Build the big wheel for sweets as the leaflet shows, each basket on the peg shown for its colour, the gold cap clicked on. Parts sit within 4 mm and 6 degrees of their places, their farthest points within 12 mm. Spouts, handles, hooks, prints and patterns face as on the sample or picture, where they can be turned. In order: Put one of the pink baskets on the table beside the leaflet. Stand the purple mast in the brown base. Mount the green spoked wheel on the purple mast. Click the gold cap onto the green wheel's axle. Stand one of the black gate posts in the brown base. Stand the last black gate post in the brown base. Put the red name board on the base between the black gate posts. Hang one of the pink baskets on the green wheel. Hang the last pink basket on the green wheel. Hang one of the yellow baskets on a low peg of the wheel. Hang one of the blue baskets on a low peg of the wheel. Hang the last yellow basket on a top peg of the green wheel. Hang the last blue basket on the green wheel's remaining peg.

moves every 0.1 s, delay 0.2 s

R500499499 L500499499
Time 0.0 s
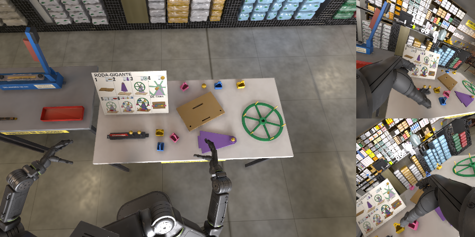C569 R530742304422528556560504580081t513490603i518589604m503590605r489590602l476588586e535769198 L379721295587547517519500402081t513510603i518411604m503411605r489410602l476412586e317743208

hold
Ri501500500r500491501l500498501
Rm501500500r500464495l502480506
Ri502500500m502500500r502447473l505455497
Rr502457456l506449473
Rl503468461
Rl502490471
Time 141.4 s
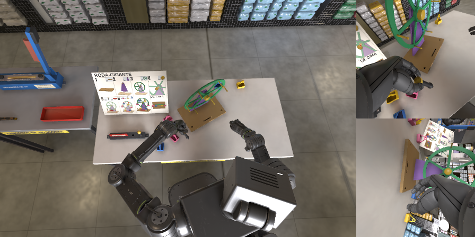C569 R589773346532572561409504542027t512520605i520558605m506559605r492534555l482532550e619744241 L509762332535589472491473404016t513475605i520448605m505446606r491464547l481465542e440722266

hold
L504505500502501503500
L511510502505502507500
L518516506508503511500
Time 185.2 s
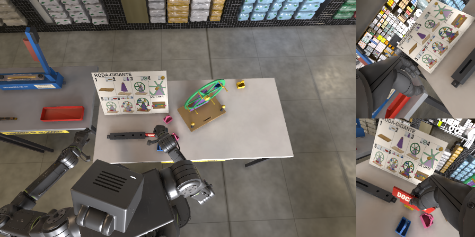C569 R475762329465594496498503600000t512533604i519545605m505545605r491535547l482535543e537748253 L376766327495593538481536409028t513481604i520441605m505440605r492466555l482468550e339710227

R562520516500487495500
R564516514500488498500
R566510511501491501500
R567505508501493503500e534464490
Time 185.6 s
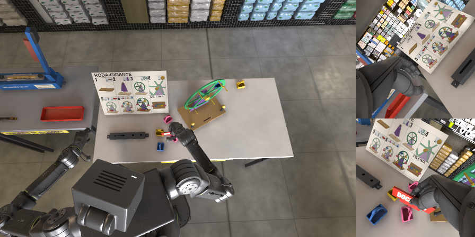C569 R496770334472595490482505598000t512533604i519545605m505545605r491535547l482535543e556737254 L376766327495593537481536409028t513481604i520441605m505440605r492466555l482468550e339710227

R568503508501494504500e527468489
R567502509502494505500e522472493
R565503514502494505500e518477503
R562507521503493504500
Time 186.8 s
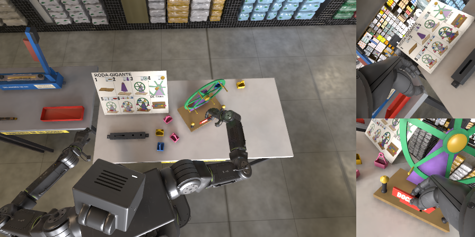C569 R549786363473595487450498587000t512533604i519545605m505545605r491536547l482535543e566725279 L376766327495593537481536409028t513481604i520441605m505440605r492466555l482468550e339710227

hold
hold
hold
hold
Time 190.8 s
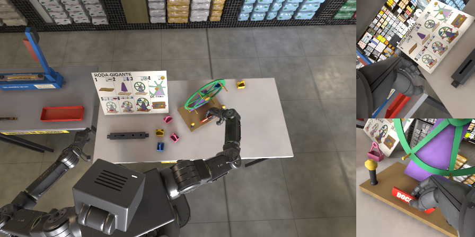C569 R550795366469594487450496587005t512530605i520548605m506548606r491536547l482535543e559729286 L376766327495593537481536409028t513481604i520441605m505440605r492466555l482468550e339710227

Rt500497500r500500504l500499503
Rr500499504l501498504
Rr500499506l500499503
hold
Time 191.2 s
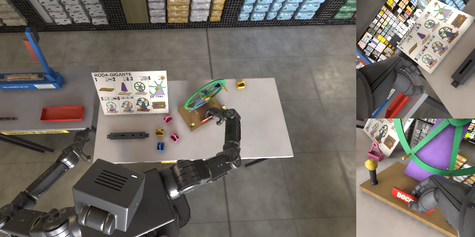C569 R550795366469594487450496587014t512526604i519552605m505553605r491535549l481534546e559729286 L376766327495593537481536409028t513481604i520441605m505440605r492466555l482468550e339710227

Rr500500504l500500501
Rr500500502l501500501
hold
hold
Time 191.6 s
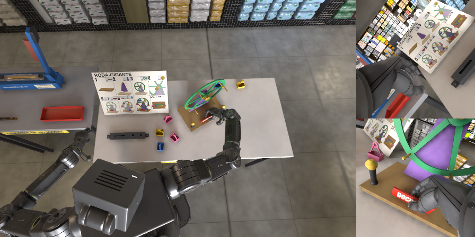C569 R550795366469594487450496587015t512526604i519553605m505553605r492534555l482533549e559729286 L376766327495593537481536409028t513481604i520441605m505440605r492466555l482468550e339710227

Rl500500501
hold
R499499498
Rl500499501
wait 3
R504487501
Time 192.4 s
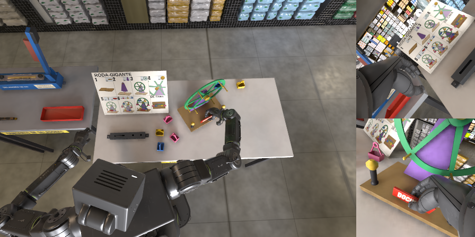C569 R550795366469594487450496587015t512526604i519553605m505553605r492534556l482532550e560729286 L376766327495593537481536409028t513481604i520441605m505440605r492466555l482468550e339710227

R508475502t500496500i500504500m500504500
R509463502500500501500t500491500i500510500m500509500
R505459498499499502500t500486500i500514500m500514500
R490458487498497505500t500483500i500517500m500516500
R473462474498495507500t500485500i500514500m500514500
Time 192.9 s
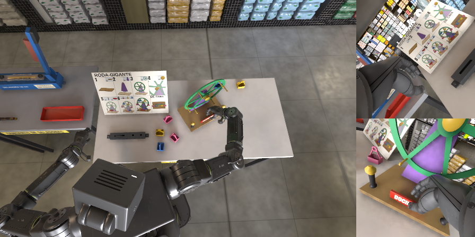C569 R552787367468594487451496587027t512520604i519559605m505559605r492534556l482532550e564725284 L376766327495593537481536409028t513481604i520441605m505440605r492466555l482468550e339710227

R458469467498494508500e512494467
R448477465498494508500e508498468
R442488467497494506500e503501475
R439499469496493504500e499505483
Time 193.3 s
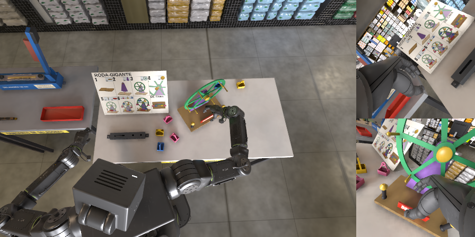C569 R543775359463591483446494584059t512504604i520575605m506575605r492534556l482532550e568723274 L377766327495593537481536409028t513481604i520441605m505440605r492466555l482468550e339710227

R438509471495492504500e494508492
R439518472493491504500
R441527476492489505500
R445535480491488505500
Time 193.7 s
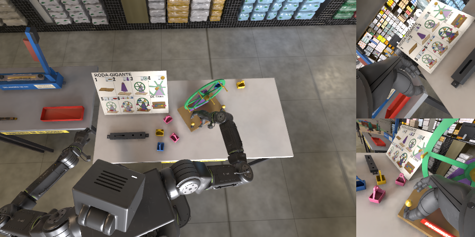C569 R523774348460589476440495580060t512503604i520576605m506575605r492534556l482532550e567725270 L376766327495593537481536409028t513481604i520441605m505440605r492466555l482468550e339710227

R453535486492489505500
R463530490494490504500
R477519494
R489509496498497501500
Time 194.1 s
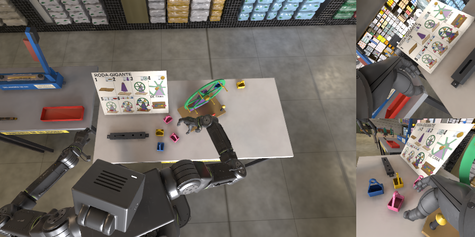C569 R505785342460583462430499572060t512503604i520576605m506575605r492534556l482532550e560732276 L376766327495593537481536409028t513481604i520441605m505440605r492466555l482468550e339710227

hold
hold
R500500500
hold
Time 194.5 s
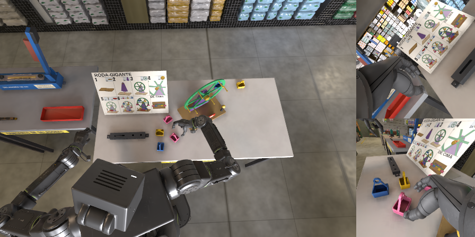C569 R501789340461582458427500569060t512503604i520576605m506575605r492534556l482532550e558733277 L376766327495593537481536409028t513481604i520441605m505440605r492466555l482468550e339710227

hold
R496509495
R491518490
R488524486
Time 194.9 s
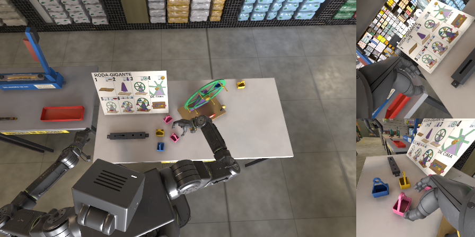C569 R501789341460582458427500569060t512503604i520576605m506575605r492534556l482532550e558734277 L376766327495593537481536409028t513481604i520441605m505440605r492466555l482468550e339710227

R488524486501499500500
R489522488
R491519489
R493513492
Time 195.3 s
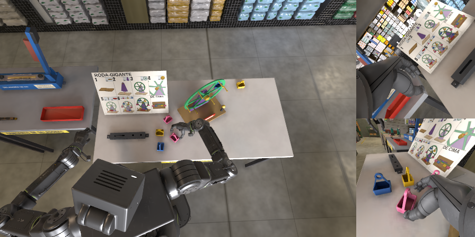C569 R497797337460582458427500568060t512503604i520576605m506575605r492534556l482532550e554737275 L376766327495593537481536409028t513481604i520441605m505440605r492466555l482468550e339710227

hold
R499502498
Rt500505500i500497500m500497500
Rt500510500i500492500m500492500
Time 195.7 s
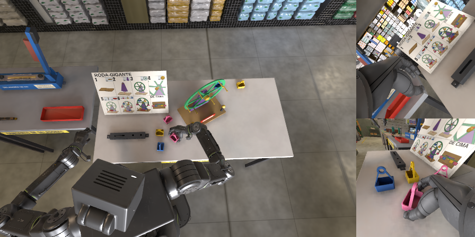C569 R495801334461582458427500568060t512503604i520576605m506575605r492534556l482532550e553739274 L376766327495593537481536409028t513481604i520441605m505440605r492466555l482468550e339710227

Rt500514500i500488500m500488500
Rt500512500i500488500m500488500
Rt501503500i501500500m499500500
Rt501509499i500500499m500500499r500500499l501501498
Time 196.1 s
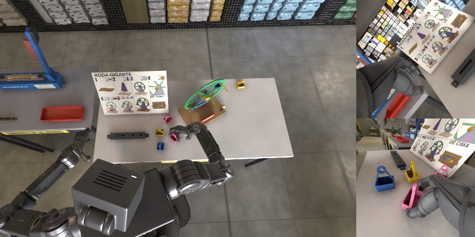C569 R495801334461582458427500568047t512509604i520569606m506569605r492534556l482532550e553739274 L376766327495593537481536409028t513481604i520441605m505440605r492466555l482468550e339710227

Rt501515499i499498500m500498499r500500497
Rt501513499i499495500m500495499
Rt501512499i499492500m500492499l501500498
Rr500500498
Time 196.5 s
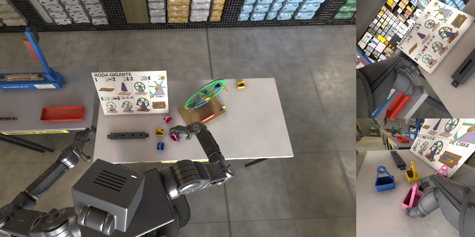C569 R495801334461582458427500568047t513511604i520571605m506571605r492534554l482533549e553739274 L376766327495593537481536409028t513481604i520441605m505440605r492466555l482468550e339710227

Rr500500498l500500498
Ri500493499r500500498l500500498
hold
Rt500513498r500500498l500500498
hold
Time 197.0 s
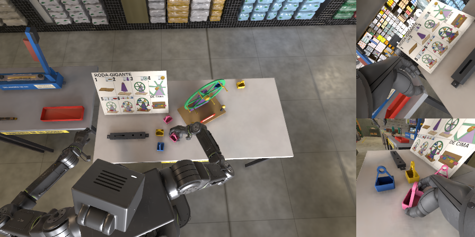C569 R495801334461582458427500568047t513510605i520569605m506569605r492534551l482533546e553739274 L376766327495593537481536409028t513481604i520441605m505440605r492466555l482468550e339710227

R500494499
R500484499m499494499r500501498l500501499
R504474500499503500500
R509466500498506501500
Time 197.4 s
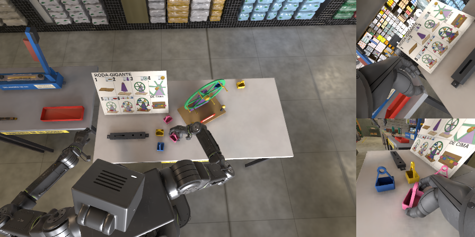C569 R495800334461582458427500568047t512510604i520569605m506569605r492534549l482534544e554738273 L376766327495593537481536409028t513481604i520441605m505440605r492466555l482468550e339710227

R516463500496511503500
R523465500495516504500t501513499r500501499l500501499
R527469500494520505500
R528473501494522505500
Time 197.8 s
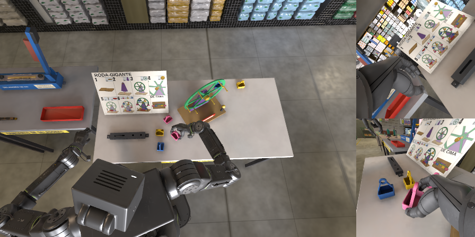C569 R499788335455580460435501576047t512510604i520569605m505569605r492535548l482535543e560733269 L376766327495593537481536409028t513481604i520441605m505440605r492466555l482468550e339710227

R527476502494523504500
R525479504494523502500
R522482505495523500500
R519484507495523499500
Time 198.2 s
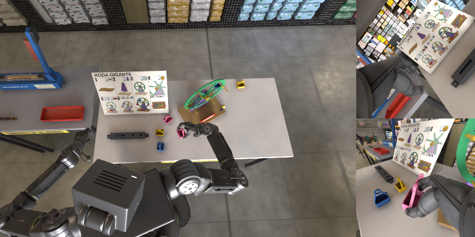C569 R508779336442575468457505590047t512510605i520569605m505569605r492535547l482535543e565728261 L376766327495593537481536409028t513481604i520441605m505440605r492466555l482468550e339710227

R517486508496523498500
R515487508496523497500
R514487509497523496500
R513487509497524497500
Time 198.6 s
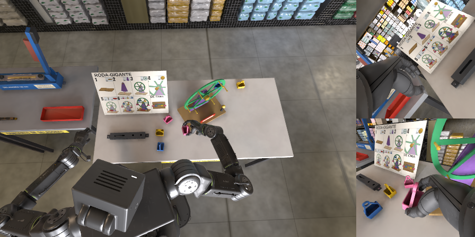C569 R514774339436575481483511598047t512510605i520569605m505569605r492535547l482535543e567724255 L376766327495593537481536409028t513481604i520441605m505440605r492466555l482468550e339710227

R512486510498524497500
R512485510499524498500
R512484510500524498500
R512484510500524498500
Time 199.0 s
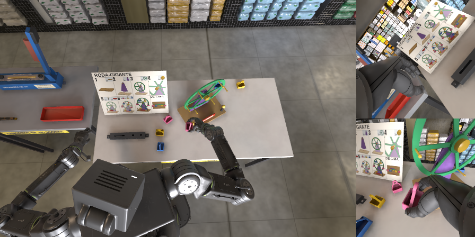C569 R518770344436577497511514598047t512510605i520569605m505569605r492535547l482535543e566724251 L376766327495593537481536409028t513481604i520441605m505440605r492466555l482468550e339710227

R511485509501524498500
R508486509502524498500
R505488508502524497500
R502490508503524496500
